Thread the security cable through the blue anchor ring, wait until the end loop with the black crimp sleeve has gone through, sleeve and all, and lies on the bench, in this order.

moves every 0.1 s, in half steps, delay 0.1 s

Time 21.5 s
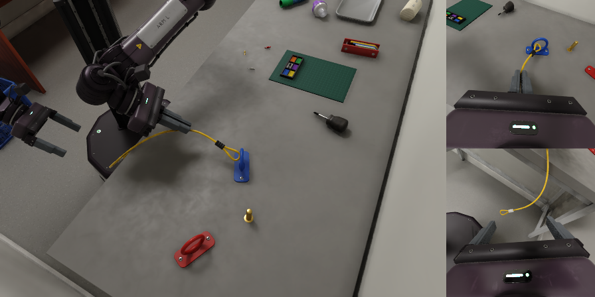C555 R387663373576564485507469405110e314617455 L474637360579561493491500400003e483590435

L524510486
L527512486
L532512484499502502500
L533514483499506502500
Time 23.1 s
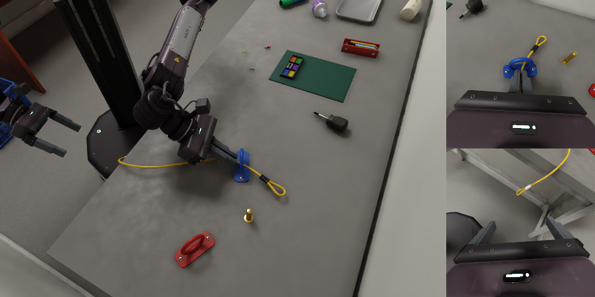C555 R387663373576564485507468405110e314617456 L500648344573566483478500403003e481596439

hold
hold
hold
hold
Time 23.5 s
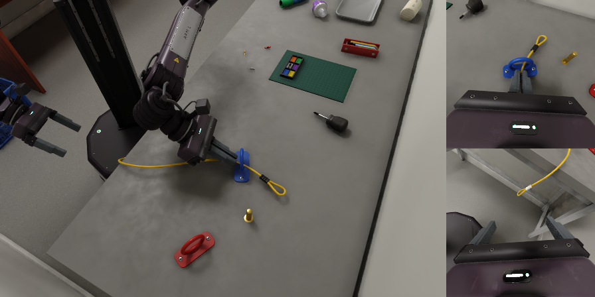C555 R387663373576564485507469405110e314617456 L500648344574566483478500403003e481596439

hold
hold
hold
L499498502500500500514
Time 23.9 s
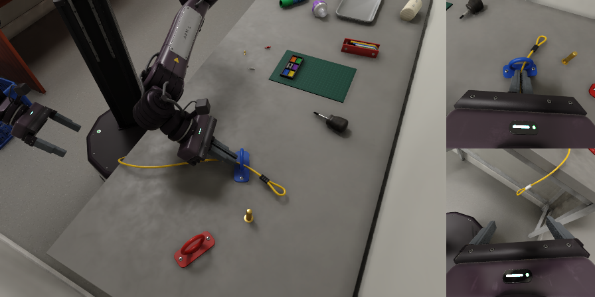C555 R387663373576564485507468405110e314617456 L500648344574566483478500403003e481596439

L499498502500500500511
hold
hold
hold
